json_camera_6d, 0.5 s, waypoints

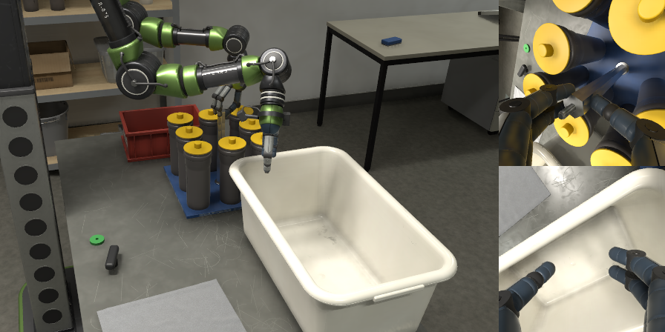R 48 -18 1436, -5 86 50, 9 -50 86, 61, tips 0 -39 145, 12 39 147, -12 38 146. L -87 -172 1808, -40 91 13, 59 15 79, 18, tips 0 18 144, 12 -16 145, -12 -19 146. Base. Camera 1038, 4 -86 -50
{"right": {"position": [0.048, -0.018, 1.436], "rotation": [-0.995, -0.084, 0.052, 0.087, -0.499, 0.862], "gripper": 0.061, "thumb": [0.000, -0.039, 0.145], "index": [0.012, 0.039, 0.147], "middle": [-0.012, 0.038, 0.146]}, "left": {"position": [-0.087, -0.172, 1.808], "rotation": [-0.697, -0.395, 0.598, 0.595, 0.147, 0.790], "gripper": 0.018, "thumb": [0.000, 0.018, 0.144], "index": [0.012, -0.016, 0.145], "middle": [-0.012, -0.019, 0.146]}, "base": [0.000, 0.000, 0.000]}

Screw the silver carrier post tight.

{"right": {"position": [0.048, -0.017, 1.435], "rotation": [-0.995, -0.084, 0.052, 0.087, -0.500, 0.862], "gripper": 0.061, "thumb": [0.000, -0.039, 0.145], "index": [0.012, 0.039, 0.147], "middle": [-0.012, 0.039, 0.146]}, "left": {"position": [-0.083, -0.171, 1.803], "rotation": [-0.009, -0.502, 0.865, 0.848, 0.454, 0.272], "gripper": 0.003, "thumb": [0.000, -0.003, 0.134], "index": [0.012, -0.004, 0.140], "middle": [-0.012, 0.000, 0.139]}, "base": [0.000, 0.000, 0.000]}
